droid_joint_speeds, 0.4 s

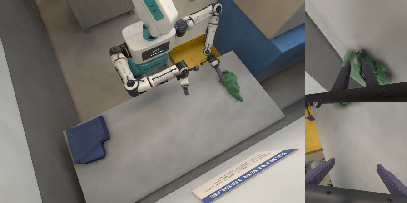R joints 103 5 -84 92 98 -84 22, 403 106 1054, 9 23 -97, 92 -40 -1, 128. L joints 75 100 -127 123 -38 -41 7, 417 490 853, 86 19 -47, -51 37 -78, 32. Torso joints 367. Base. Camera 770 -307 2154, -31 13 -94, 44 90 -2

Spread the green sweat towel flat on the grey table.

[0.00, 0.00, 0.00, 0.00, 0.00, 0.00, 0.00, 0.00, 0.00, 0.00, 0.00, 0.00, 0.00, 0.00, 0.00, 0.98, 0.000, 0.000, 0.000, 0.000]
